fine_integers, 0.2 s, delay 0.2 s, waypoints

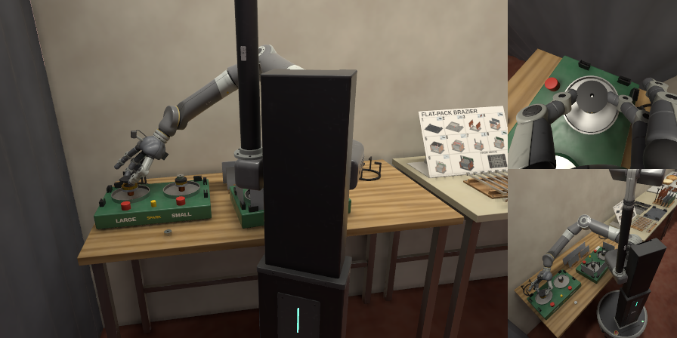R 124 720 138, -54 45 -71, 63 77 1, 49, tips 0 -38 176, 30 95 176, 0 34 178, -30 95 176. Base. Camera -921 -193 656, 87 35 -36, 36 -93 -3
12361,71985,13764,-7994,-22475,-3433,4854,0,-3775,17573,3034,9514,17593,0,3409,17754,-3034,9493,17577,0,0,0

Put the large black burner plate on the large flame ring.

12361,71985,12364,-8061,-22592,-3384,3361,0,-2245,17193,3034,9477,17610,0,1031,17062,-3034,9507,17543,-2,2,2
